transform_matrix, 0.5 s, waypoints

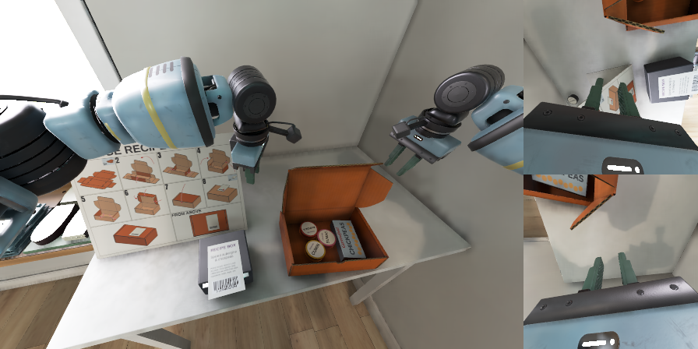R 584 -367 201, 17 2 -99, 88 44 16, 28. L 552 22 202, 17 2 -98, -94 29 -16, 28. Base. Head 0 41. Camera 212 0 499, 75 0 -66, 0 -100 0
right matrix: -0.438 0.883 0.171 0.584 0.897 0.442 0.016 -0.367 -0.062 0.160 -0.985 0.201; gripper: 0.028
left matrix: -0.282 -0.944 0.174 0.552 -0.957 0.289 0.021 0.022 -0.070 -0.161 -0.985 0.202; gripper: 0.028
base: 0.000 0.000 0.000
head: -0.001 0.720

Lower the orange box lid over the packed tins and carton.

right matrix: -0.429 0.887 0.173 0.568 0.901 0.433 0.013 -0.310 -0.064 0.162 -0.985 0.203; gripper: 0.034
left matrix: -0.278 -0.944 0.179 0.547 -0.958 0.286 0.019 -0.037 -0.070 -0.166 -0.984 0.204; gripper: 0.034
head: -0.003 0.720
